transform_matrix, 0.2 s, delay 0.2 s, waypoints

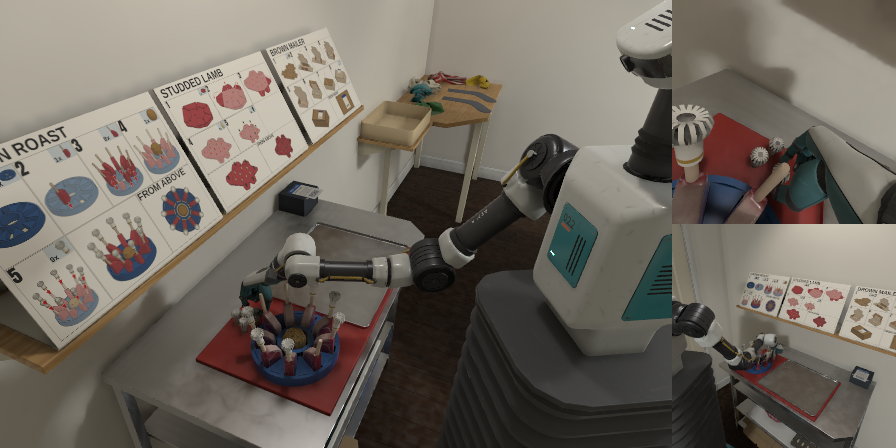R 598 -355 56, 10 18 -98, 87 -50 0, 14, tips 15 27 124, 15 68 125, 6 43 74, -10 40 66, -22 39 60. Base. Camera 507 515 884, -11 -83 -54, -99 11 3
matrix: 0.485 0.868 0.104 0.598 0.848 -0.496 0.184 -0.355 0.211 -0.001 -0.977 0.056; gripper: 0.014; thumb: 0.015 0.027 0.124; index: 0.015 0.068 0.125; middle: 0.006 0.043 0.074; ring: -0.010 0.040 0.066; little: -0.022 0.039 0.060
base: 0.000 0.000 0.000

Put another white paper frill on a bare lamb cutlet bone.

matrix: 0.493 0.864 0.099 0.598 0.846 -0.503 0.176 -0.355 0.202 -0.003 -0.979 0.062; gripper: 0.000; thumb: 0.015 0.033 0.123; index: 0.016 0.061 0.124; middle: 0.006 0.043 0.072; ring: -0.010 0.040 0.064; little: -0.021 0.039 0.058
